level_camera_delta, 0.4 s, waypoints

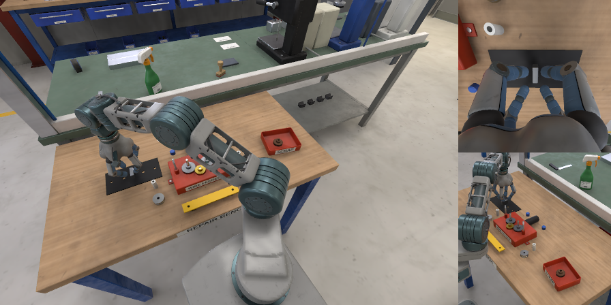R -381 631 461, 0 100 0, -93 0 36, 39, tips 0 -29 157, 30 0 157, 0 29 158, -29 0 157. Base. Camera 688, 0 76 65, 100 0 0

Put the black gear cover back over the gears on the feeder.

R499530500500500500501t500500500i500500500m500501500r500500500 B500500500
